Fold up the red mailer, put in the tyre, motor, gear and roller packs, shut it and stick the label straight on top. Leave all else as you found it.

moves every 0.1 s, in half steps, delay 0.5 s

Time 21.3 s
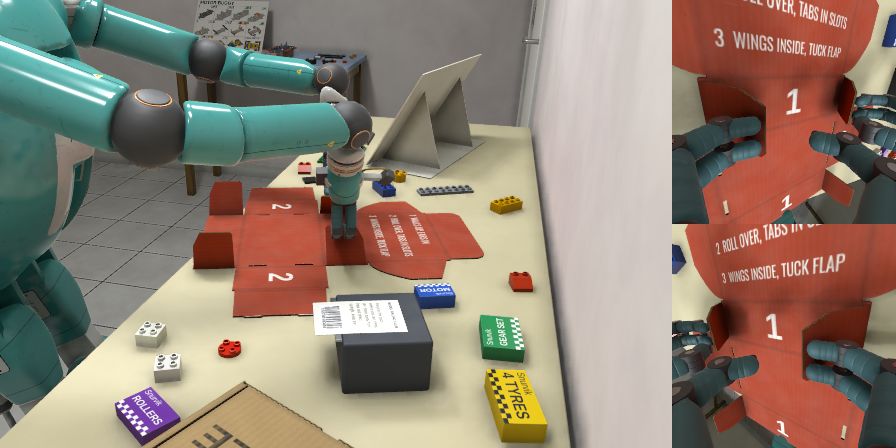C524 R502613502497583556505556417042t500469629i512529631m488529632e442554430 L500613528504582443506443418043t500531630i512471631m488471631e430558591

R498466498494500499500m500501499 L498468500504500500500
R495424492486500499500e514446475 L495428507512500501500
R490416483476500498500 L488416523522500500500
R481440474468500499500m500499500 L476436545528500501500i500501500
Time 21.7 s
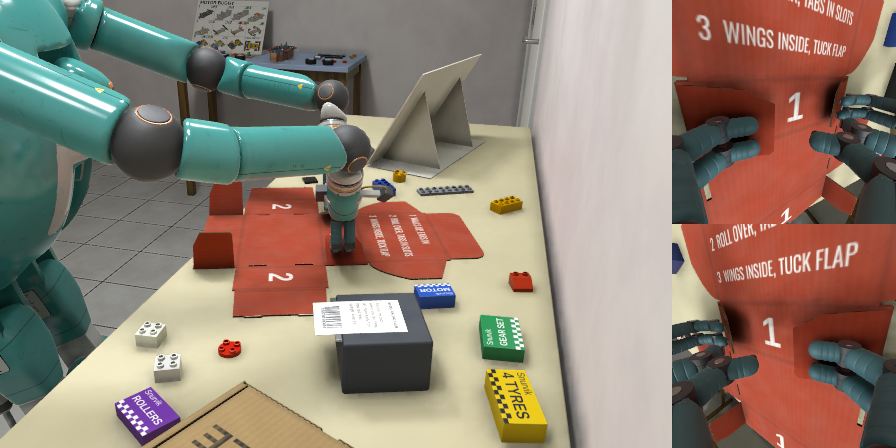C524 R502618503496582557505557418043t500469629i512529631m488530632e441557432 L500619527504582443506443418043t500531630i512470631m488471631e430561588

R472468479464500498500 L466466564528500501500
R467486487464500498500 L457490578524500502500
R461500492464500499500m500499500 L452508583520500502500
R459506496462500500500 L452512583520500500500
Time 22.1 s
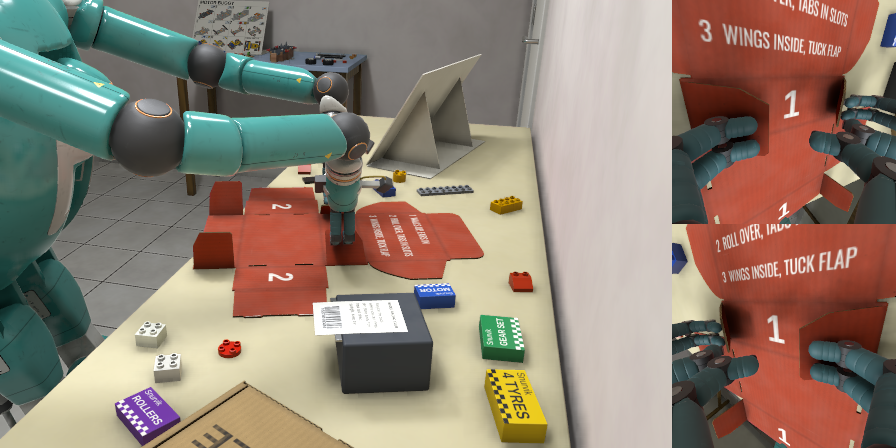C524 R501607501497587548506548413044t500469629i512529631m488531631e444548428 L499607530504587450506450413044t500531630i512469631m488471631e431554593

R458510498462500498500 L454512583520500498500e460496560
R460510498466500497500 L452512583518500500500
R474506499478500498500 L452512583518500500500
L454512583520500500500
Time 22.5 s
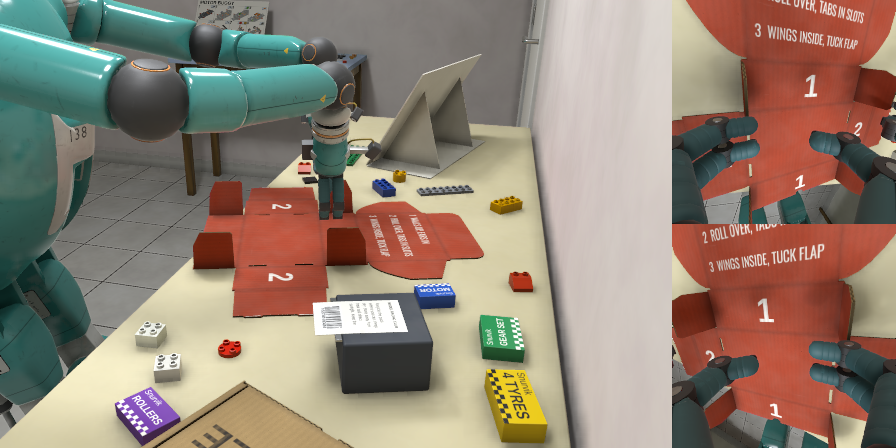C524 R495603497499596527506527404043t500469629i512529631m488530631e445540428 L492603543504594466506465406043t500531630i512470631m488471631e427548606

L452514581520500500500
L455512577518500500500
L473508549510500501500
L492504517504500500500
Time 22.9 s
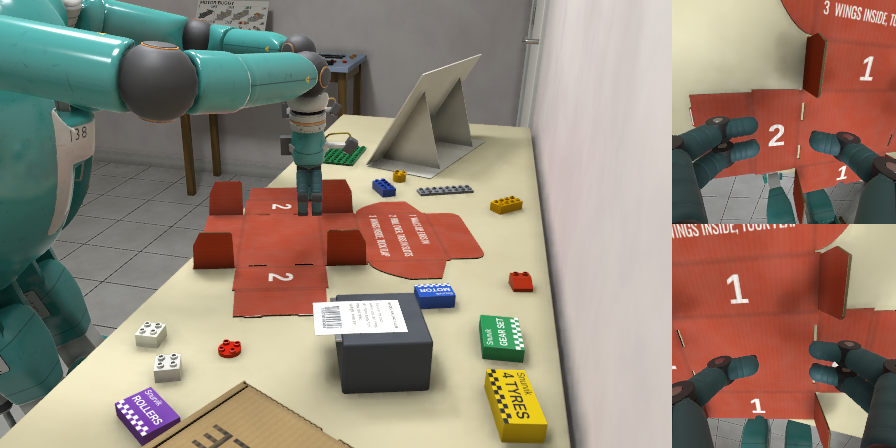C524 R487605496500600501506501400043t500469629i512529631m488530631e447537433 L482606562505598479506479402043t500531630i512470631m488471631e417546619

hold
hold
hold
R500500500
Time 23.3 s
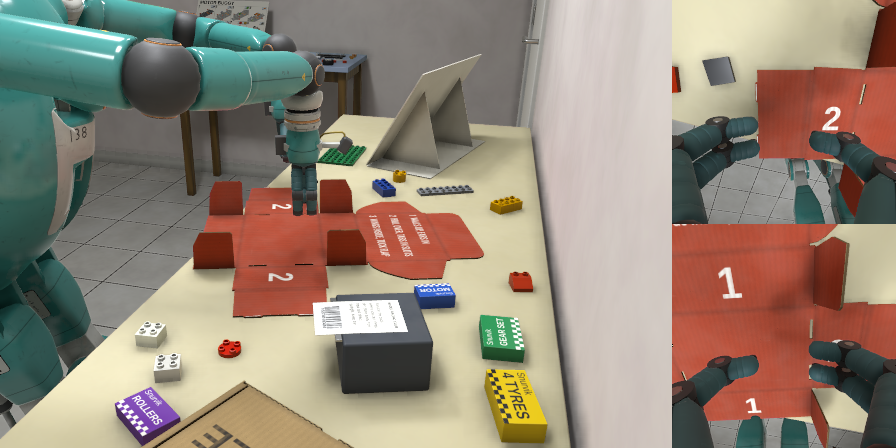C524 R487605495500600499506499400043t500469629i512529631m488530631e447537433 L472608579506600493506492400043t500531630i512470631m488471631e409543628

R500520500 L498516500
R502556498500498500500e499524506 L494546499
R500584498e495538511 L492570499500498500500
R500592500e493546515 L494578499
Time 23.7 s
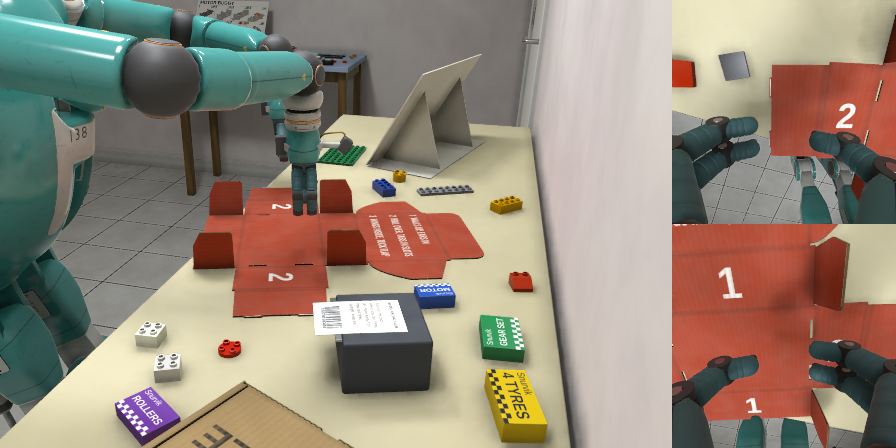C524 R487605495500600499506499400043t500469629i512529631m488530631e447537433 L472608580506600493506493400043t500531630i512470631m488471631e409543628

R502578500 L496564498
R500562500 L496550496
R500534500 L500526496
R500516500 L500512498
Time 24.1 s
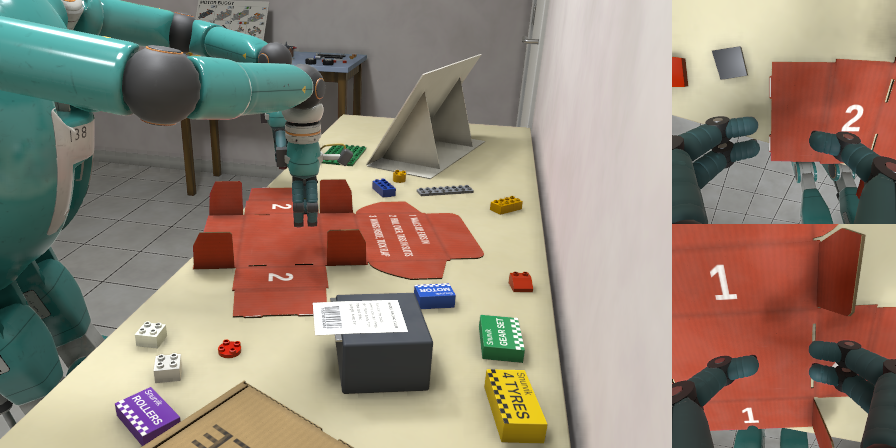C524 R487615495500600499507499400043t500469629i512529631m488530631e447541435 L471617579506600494507493400043t500531630i512470631m488471631e408547627

hold
Rt500500501 L500508498m500499501
Ri500501502m500500502 Lm500499502
R498516500t500500502 L501506492
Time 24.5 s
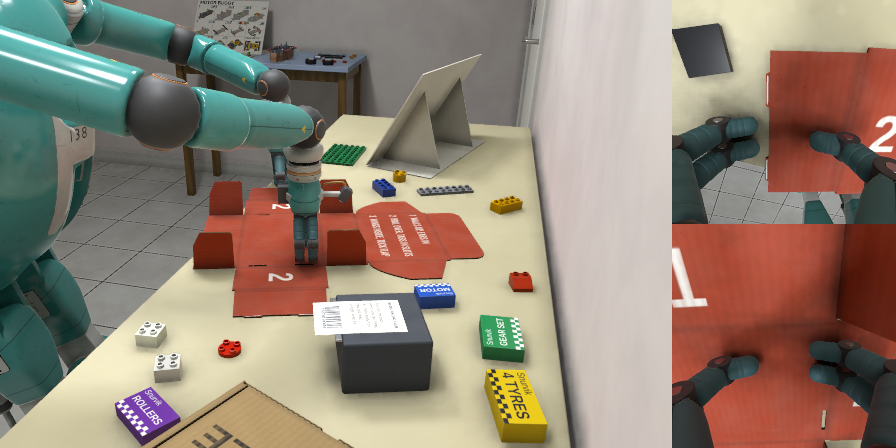C524 R487627495501600499507499400043t500470629i512529630m488530630e445548437 L470627579506600494507493400043t500531630i512470631m488471630e408552626

R498522500 L500506480m500498503
R498524500m500500503 L501506474
L502506476
Rt500499503i500500503 L502502484490500501500i500501501
L503494488476500500500i500502500m500501503
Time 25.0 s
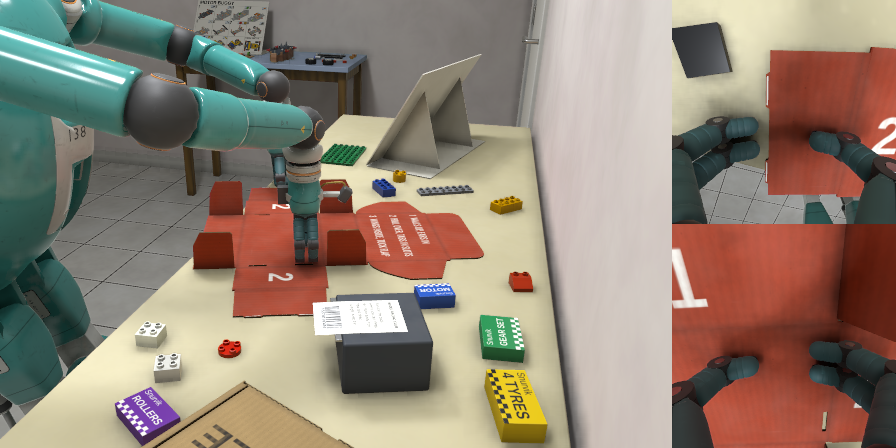C524 R487627495501600499507499400043t500470628i512529629m488530629e445548437 L470627579506600494507494400043t500531630i512470630m488471629e408553625

Rm500499504 L503490492466500497500
Rt500498503i500500503 L503488494461500496500i500505499m500504502
L503484494463500496500i500506499m500505501
Rm500498504 L503480492472500497500i500507498m500506500
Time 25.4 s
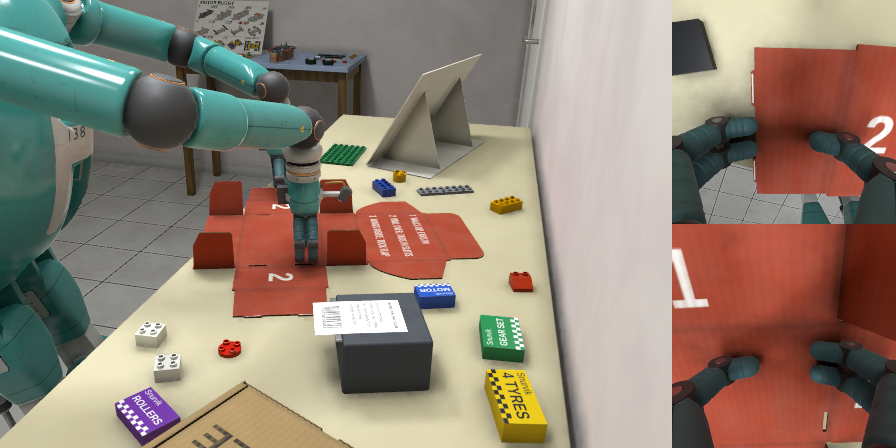C524 R487627495501600499507499400043t500470628i512530629m488530629e445548438 L470627576506600494507494400046t500531630i512468631m488468630e409553624

L503476490482500498500i500508498m500508500
L505470487m500509499
Rt500498503 L504466482i500509497m500510498
L505462473502502500500i500510497
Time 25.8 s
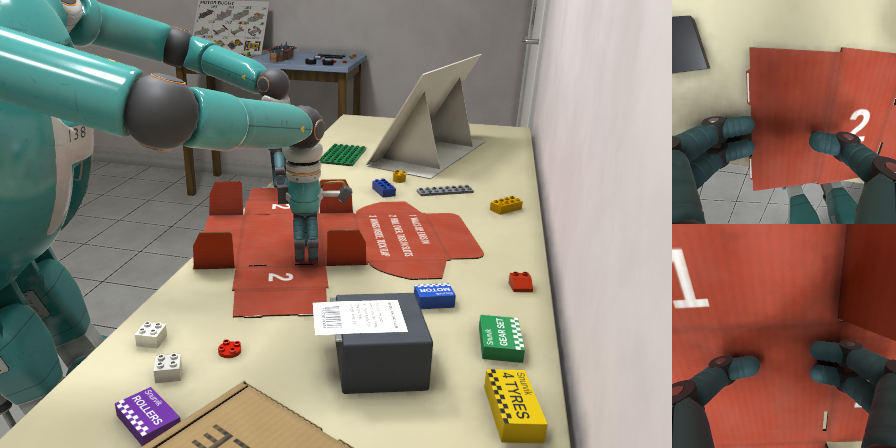C524 R487627495501600499507499400043t500470629i512530630m488530630e446548437 L470625575507596472507472404047t500531630i512467632m488466632e403554629

Rt500497503 L504462463508502501500i500507498m500511497
L505462451514500503500i500499500m500513496
L505476469514500503500i500496501m500514496
L501502514510500501500i500495501m500513497
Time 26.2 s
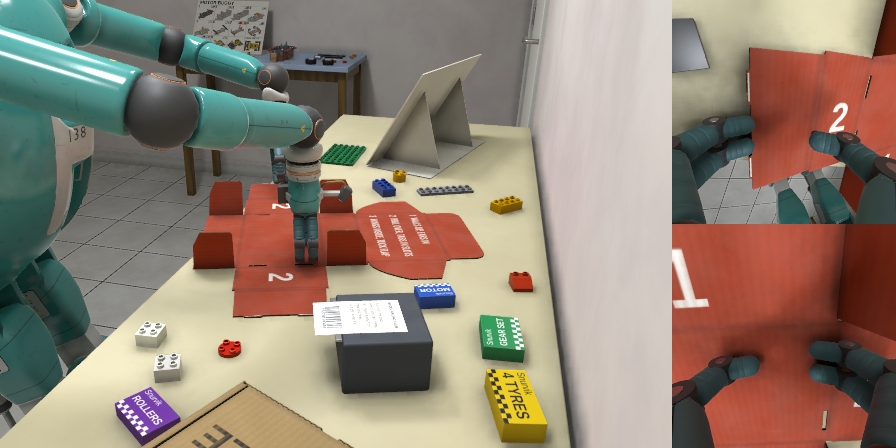C524 R487627495501600499507499400043t500470629i512529631m488530630e446548437 L470620575508593463507463408047t500531630i512467632m488466633e401552631

L498530546
Ri500502502 L499550548i500495502
L501554532
L505548510i500499501m500497501
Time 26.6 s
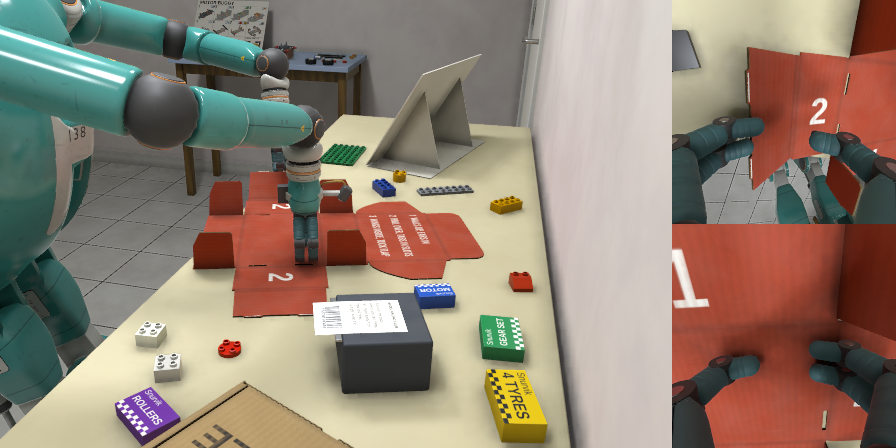C524 R487626495501600499507499400042t500470630i512529631m488530631e445548437 L471611570507596471507471405042t500531630i512475629m488468631e406548629

Rm500500503 L505532487m500493502
L505514467496500498500i500501500m500492502
Ri500503502 L506496459492500499500m500495501
L506482455492500501500m500500501
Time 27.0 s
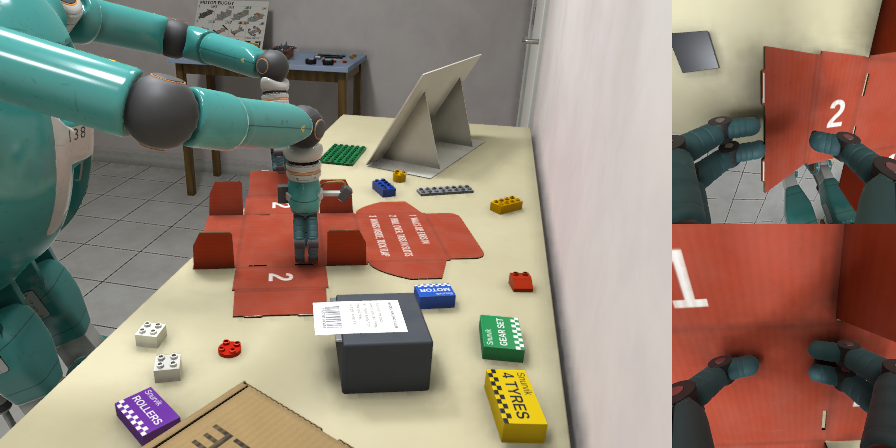C524 R487626495501600499507499400042t500470630i512529631m488529631e445548437 L470619578507596474507474404039t500531630i512471631m488478629e403551630

L506468453494500499500i500505499m500504500
L504458457495500494500i500510498m500509499
Rt500495503 L504450457497500490500i500514497m500514498
L504446453499498488500i500516497m500516498
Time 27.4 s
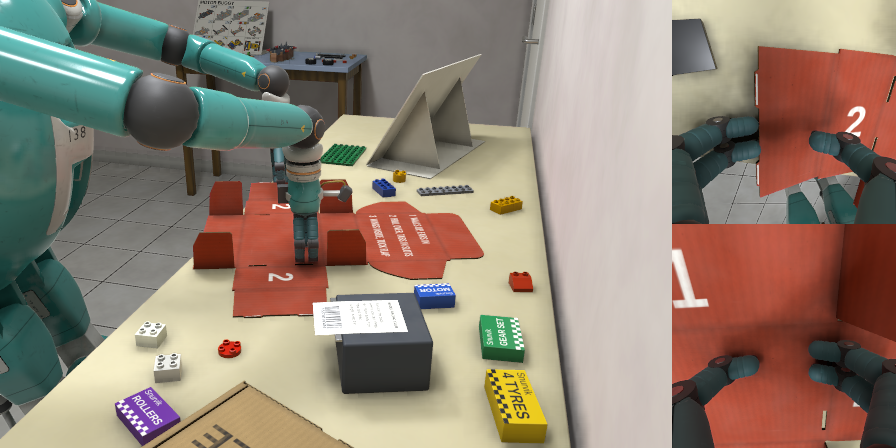C524 R487626495501600499507499400043t500470630i512529631m488530631e446548437 L470623575508596472507472404048t500531630i512466632m488466631e404553629

L506446455503496488500i500512498
Rt500496502m500499503 L506440457505496487500i500508498m500501500
Rt500496502 L505444451505496487500i500505499
L506450441505496487500i500502499m500497501
